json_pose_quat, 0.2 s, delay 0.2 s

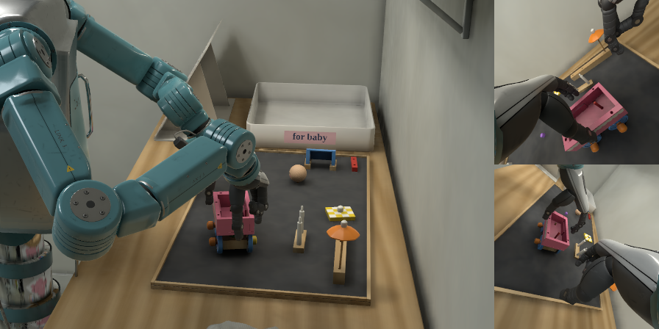R 444 -210 132, 0 0 -100, 57 82 0, 39, tips 15 9 124, 15 84 126, 6 44 74. L 436 -41 112, 0 0 -100, -100 4 0, 82, tips 15 2 125, 24 -95 125, 6 -95 125. Base. Camera 251 -1559 791, 13 92 -37, 99 -13 1
{"right": {"position": [0.444, -0.210, 0.132], "rotation": [0.003, 0.300, 0.954, 0.000], "gripper": 0.039, "thumb": [0.015, 0.009, 0.124], "index": [0.015, 0.084, 0.126], "middle": [0.006, 0.044, 0.074]}, "left": {"position": [0.436, -0.041, 0.112], "rotation": [0.001, -0.694, 0.720, 0.002], "gripper": 0.082, "thumb": [0.015, 0.002, 0.125], "index": [0.024, -0.095, 0.125], "middle": [0.006, -0.095, 0.125]}, "base": [0.000, 0.000, 0.000]}

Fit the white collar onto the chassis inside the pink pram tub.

{"right": {"position": [0.444, -0.209, 0.132], "gripper": 0.040, "thumb": [0.015, 0.009, 0.125], "middle": [0.006, 0.044, 0.075]}, "left": {"position": [0.436, -0.041, 0.124], "rotation": [0.001, -0.694, 0.720, 0.003]}}
